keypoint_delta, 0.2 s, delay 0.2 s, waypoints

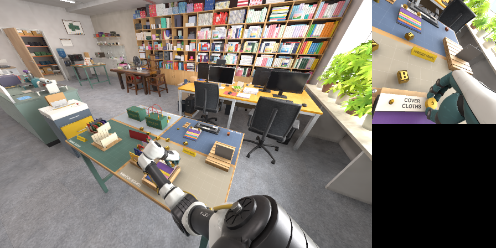R -84 634 525, 0 100 0, 82 0 58, 15, tips 14 30 124, 24 59 126, 6 62 125, -10 43 56, -22 42 51. Base. Head -46 32. Camera 712, 0 54 84, 100 0 0

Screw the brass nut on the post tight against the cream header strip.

R501500500506501498493501500t500500500i500500500r500499501l500500500 E501500
